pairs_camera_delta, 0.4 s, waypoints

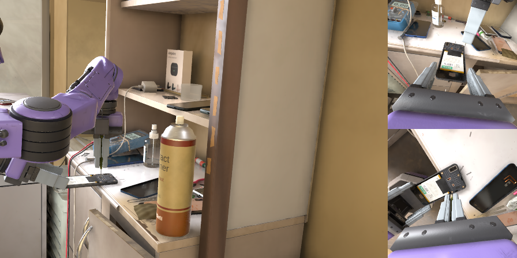R -226 80 1019, -6 98 19, 98 2 21, 7. L -326 117 1010, 78 38 50, 45 20 -87, 72. Camera 350, 7 -98 -19

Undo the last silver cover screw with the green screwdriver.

R: position x=-3 y=-1 z=+4 rotation rx=-4.3 ry=+63.1 rz=+12.8 grip=-7 | L: position x=+0 y=+0 z=+0 grip=-3
